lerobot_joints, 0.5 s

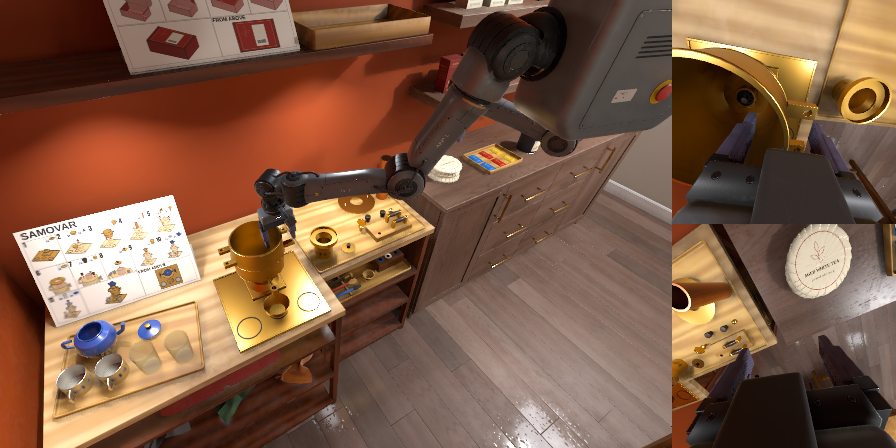R joints 18 -7 -36 87 19 -106 17, 464 1 1092, 0 0 -100, 0 -100 0, 94. L joints 7 18 71 66 -18 -87 -41, 223 697 966, 1 -4 -100, 21 -98 4, 76. Torso joints 703. Base. Camera -565 763 1732, 71 -22 -67, -28 -96 3
{"right_j1.pos": 17.9, "right_j2.pos": -6.6, "right_j3.pos": -35.7, "right_j4.pos": 86.9, "right_j5.pos": 19.2, "right_j6.pos": -106.1, "right_j7.pos": 17.4, "right_grip.pos": 100, "left_j1.pos": 6.6, "left_j2.pos": 18.0, "left_j3.pos": 70.7, "left_j4.pos": 66.0, "left_j5.pos": -18.3, "left_j6.pos": -87.2, "left_j7.pos": -41.5, "left_grip.pos": 81, "t1.pos": 702.7, "forward.pos": 0.0, "left.pos": 0.0, "turn_left.pos": 0.0}

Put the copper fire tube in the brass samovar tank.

{"right_j1.pos": 17.9, "right_j2.pos": -6.5, "right_j3.pos": -35.7, "right_j4.pos": 87.0, "right_j5.pos": 19.2, "right_j6.pos": -106.1, "right_j7.pos": 17.4, "right_grip.pos": 100, "left_j1.pos": 8.7, "left_j2.pos": 14.9, "left_j3.pos": 72.7, "left_j4.pos": 78.4, "left_j5.pos": -19.8, "left_j6.pos": -97.9, "left_j7.pos": -41.3, "left_grip.pos": 81, "t1.pos": 702.7, "forward.pos": 0.0, "left.pos": 0.2, "turn_left.pos": 0.0}
